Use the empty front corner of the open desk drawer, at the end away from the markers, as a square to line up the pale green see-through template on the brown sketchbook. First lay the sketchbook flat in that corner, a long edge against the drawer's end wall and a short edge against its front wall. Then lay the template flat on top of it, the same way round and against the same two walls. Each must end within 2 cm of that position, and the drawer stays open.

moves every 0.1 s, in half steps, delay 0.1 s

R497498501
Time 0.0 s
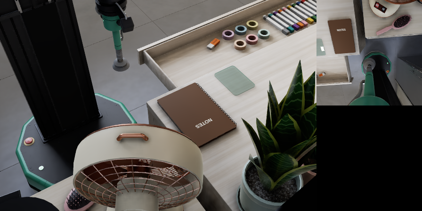C548 R470662434500600500414500448040e444523458

R497504501
R497514501e500516500
R497530501e499532502
R498542499e500544500
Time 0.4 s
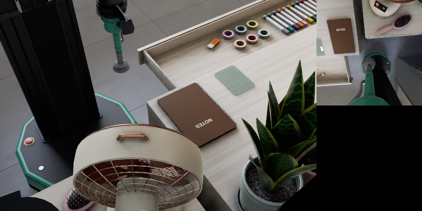C548 R470666434500600500414500448040e444526458

R498552499e503550497
R498550499e503550497
R497546501e503546499
R497540501e500540500
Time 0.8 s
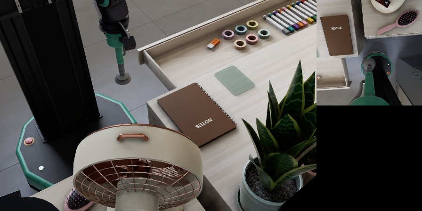C548 R470677434500600500414500448040e445537458

R497536501e499538502
R497538501e499540502
R497540501e499540502
R497538501e499540502
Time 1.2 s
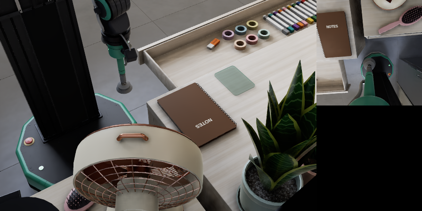C548 R470687434500600500414500448040e445545458

R498528499e496532505
R498514499
hold
hold
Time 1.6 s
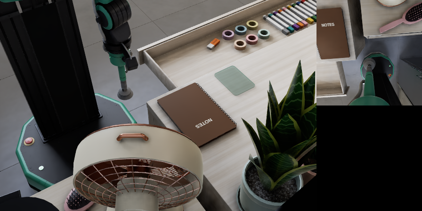C548 R470689434500600500414500448040e444550458

hold
R497500501
hold
R513500501
R535504500
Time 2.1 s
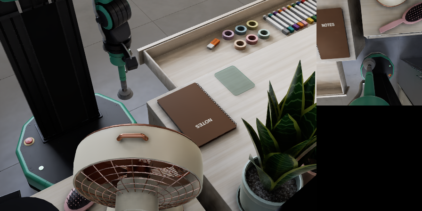C548 R472689434500600500414500448040e445550458

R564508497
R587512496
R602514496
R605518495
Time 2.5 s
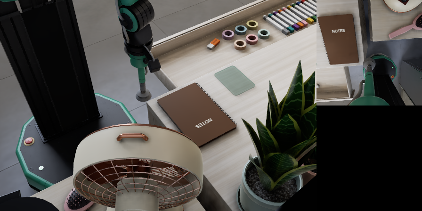C548 R492692433499600500414499448040e454557459

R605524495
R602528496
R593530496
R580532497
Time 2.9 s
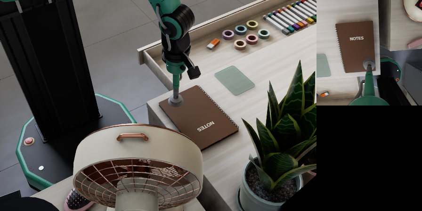C548 R513699432499600500414499448040e464572460

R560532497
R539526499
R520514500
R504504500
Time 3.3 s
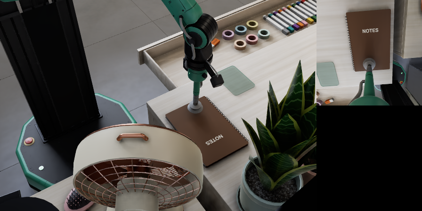C548 R520704432499600500414499448040e468583461

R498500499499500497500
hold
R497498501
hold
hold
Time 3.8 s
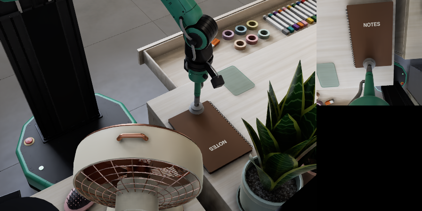C548 R521704432500600500414500448040e468582461

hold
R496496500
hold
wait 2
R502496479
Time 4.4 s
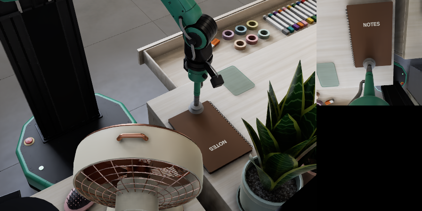C548 R520704432500600500414500448040e468582461

R507496457500500500460
R513496438
R516498433
R509508447
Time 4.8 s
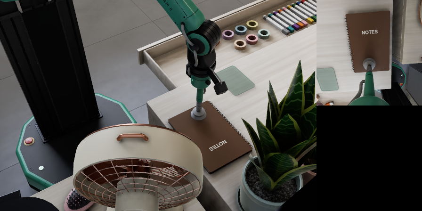C548 R523703420500600500414500448000e467591456

R503520473
R499522491
R501518498
R501508498
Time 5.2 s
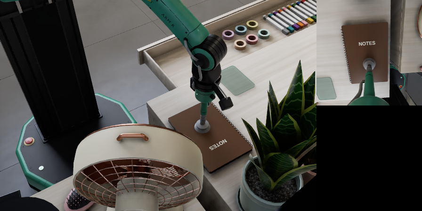C548 R524707416500600500414500448000e467599455

hold
R503494497e503480497
R503482497
R503466497
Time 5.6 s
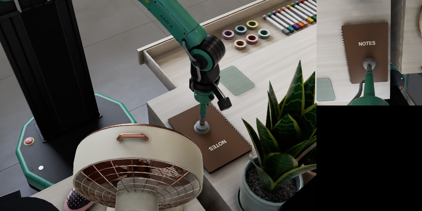C548 R524707417500600500414500448000e467598454

R502456496
R499468497
hold
R501500498
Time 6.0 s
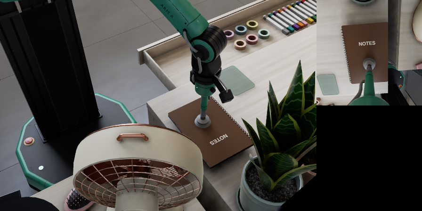C548 R524700417500600500414500448000e467591454

hold
hold
hold
R503500497
R504502495
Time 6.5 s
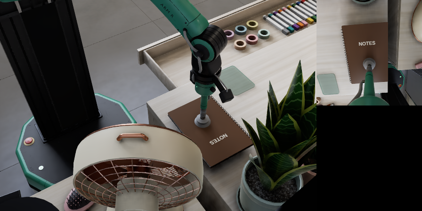C548 R524700417500600500414500448000e467592454

R504500495
hold
R502500496
hold
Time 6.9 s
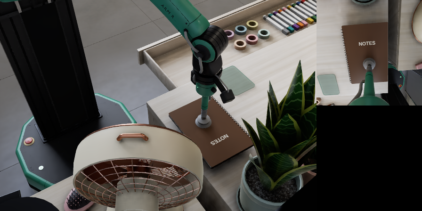C548 R524700416500600500414500448000e467593454

R501500503
R498498519
R495496543
R492492570
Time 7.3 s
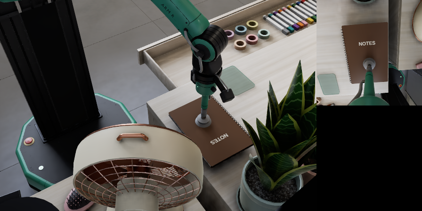C548 R524700421500600500414500448000e468588456

R490490589
R488490599
R487492603
R487492603
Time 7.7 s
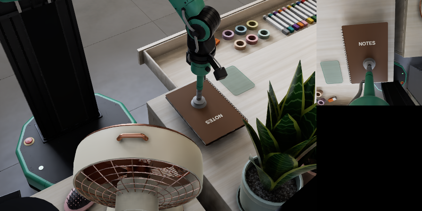C548 R521699441500600499414500448000e470575466

R487490603
R487490603
R487490603
R487490603
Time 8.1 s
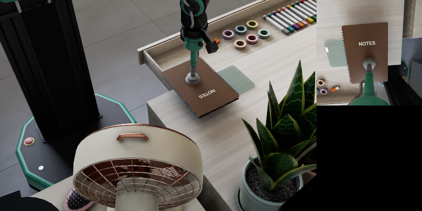C548 R518697464500600499414500448000e470567478

R488490604
R488490604
R487492603
R487500601
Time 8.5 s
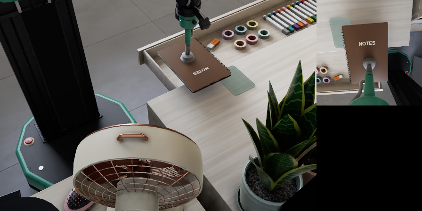C548 R515695484500600499414500448000e470561491

R484514598
R483542582
R482570562
R482590536
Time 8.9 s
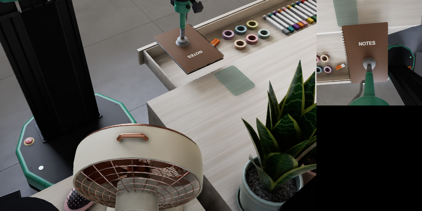C548 R511704504500600499414499448000e471567502

R487596516
R487590505
R490576502
R493554501
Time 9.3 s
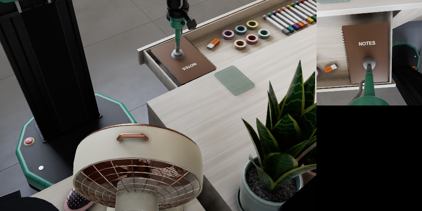C548 R508723507500600500414499448000e475583504

R494536499
R498516499
R499504497
hold
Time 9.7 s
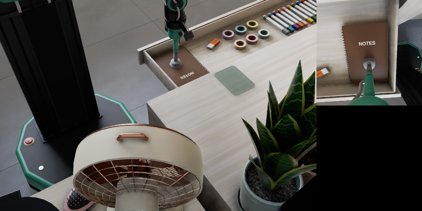C548 R507728507500600500414500448000e475587504

R501498498
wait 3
R500498500
hold
hold
R498498499
R494500499
R490500502
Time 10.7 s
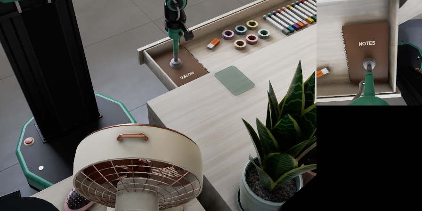C548 R507728507500600500414500448000e475587505

R490500504
R492500503
R496502500
R501504498
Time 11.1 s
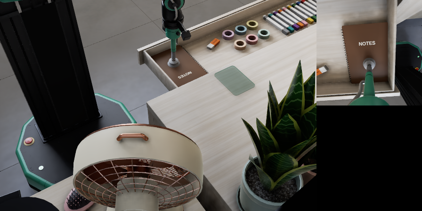C548 R505728508500600500414500448000e475587505

R501504498
R501504498500498500530
hold
hold
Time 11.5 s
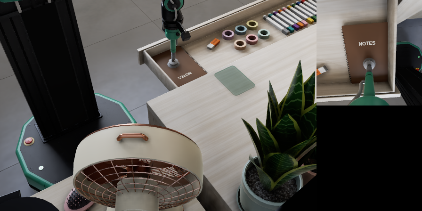C548 R505729508500600499415500448040e475587505

hold
R496498498
R494496498
hold
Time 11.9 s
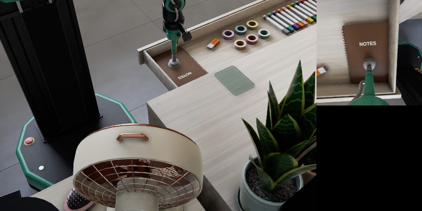C548 R505729508500600500415500447040e475587505

hold
hold
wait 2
R497498501
hold
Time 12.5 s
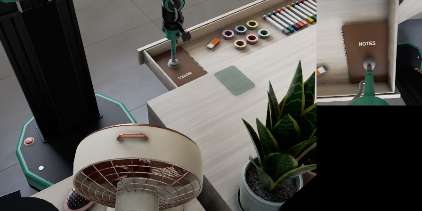C548 R505729508500600500415500448040e475587505

hold
R498498499
hold
R499494497
R502480494
R508462491
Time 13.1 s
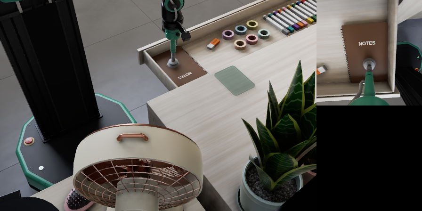C548 R505728508500600500415500447040e474585505

R518438484
R526422474
R538418462501500498500
R546426452
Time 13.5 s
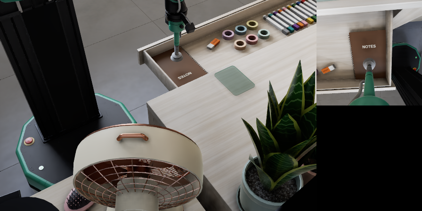C548 R510715504501600500415500448040e473574501

R558440446
R567454439
R569472434
R572486433
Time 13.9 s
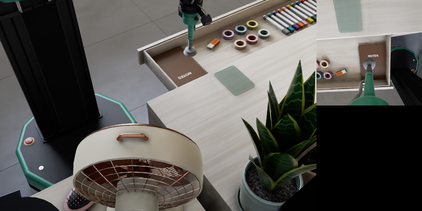C548 R523703492501600500415501448040e474572493

R570496432498500499500
R570500432
R563506440
R553510451
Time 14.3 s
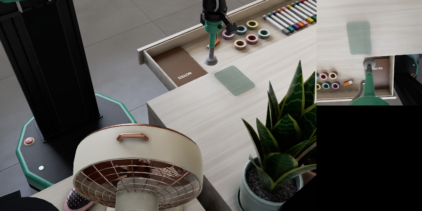C548 R540703476500600500415500448040e478585486

R539512464
R524510475
R509506489
hold
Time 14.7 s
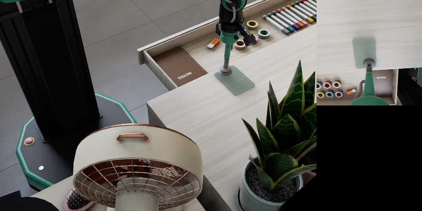C548 R547706470500600500415500448040e479595483

hold
R497498501
hold
R497500501501500498460
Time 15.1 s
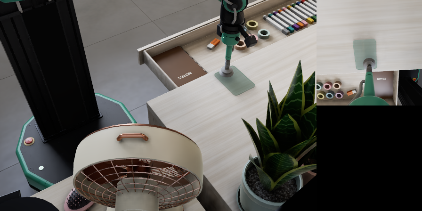C548 R547706470501600500415501448040e479595483

R497508501
R497516501500500500500
R497518501
R497514501
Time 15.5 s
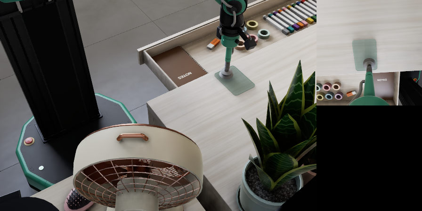C548 R547709471501600500415501448000e479599483

R497508501
hold
R503492499
R505482498
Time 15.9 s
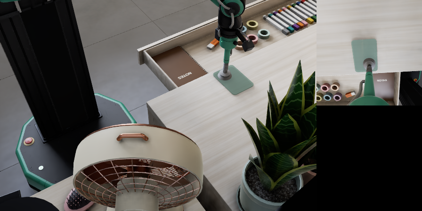C548 R546708471502600500415501448000e479600483

R503468497
R501462498
R501470498
hold
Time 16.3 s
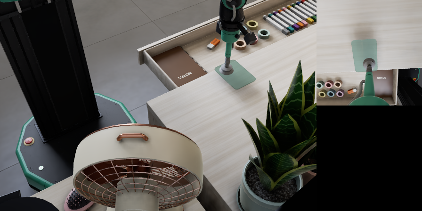C548 R547702471502600500415501448000e479593483

R501502498
hold
R500502500
R487502514
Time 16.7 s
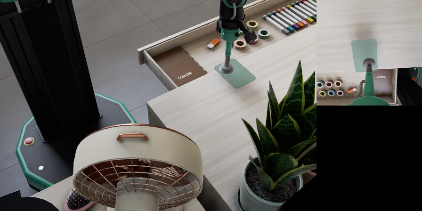C548 R546702471501600500415501448000e479593483

R470502531
R450500551
R434504563
R425508570
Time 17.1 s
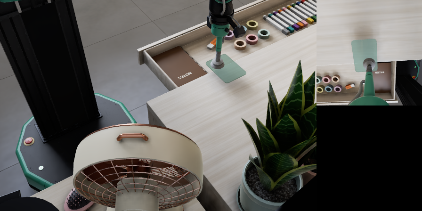C548 R534703483502600499415501448000e477581488

R422514571501500503500
R422520571
R421524568
R422532565
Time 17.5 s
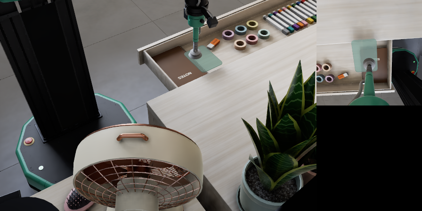C548 R519706496501600500415501448000e474572497

R423538563
R424550557501500503500
R429556550
R435560540
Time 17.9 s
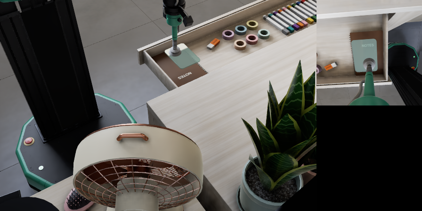C548 R503716508500600499415500448000e472575505

R448558530
R464548517
R476534510
R490516504
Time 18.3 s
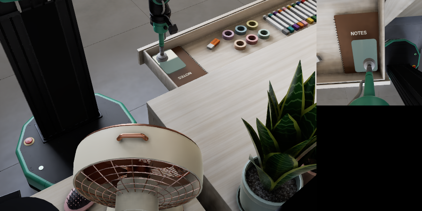C548 R494727513500600500415500448000e472582509

hold
hold
hold
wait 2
R502502496
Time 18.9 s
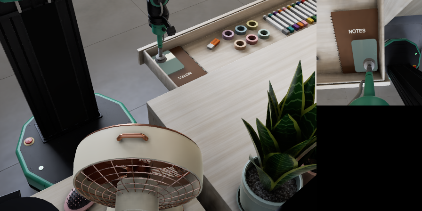C548 R494727513500600500415500448000e472582509

hold
hold
hold
R493500501
R486500503
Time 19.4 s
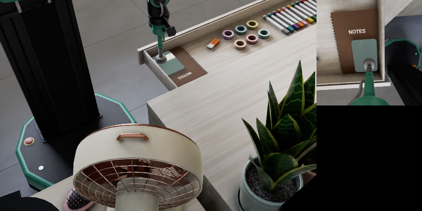C548 R493728513500600500415500448000e472583509

R486502503
R490502502
R496504500
R498506499
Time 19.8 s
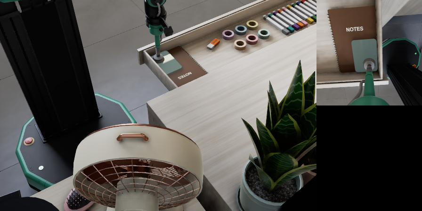C548 R491728514500600500415500448000e472583510

hold
R501504498500500500530
hold
hold
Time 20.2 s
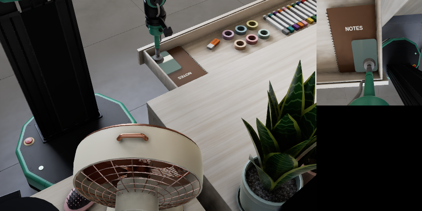C548 R491728514500600500415500448000e472583510

hold
hold
hold
hold
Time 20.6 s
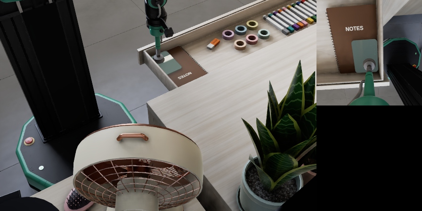C548 R492729514500600500415500448040e472583510

hold
R496498498
R494498499
hold
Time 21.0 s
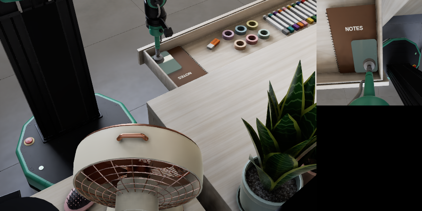C548 R491729514500600500415500448040e471583510

hold
hold
R498484499
R500464500
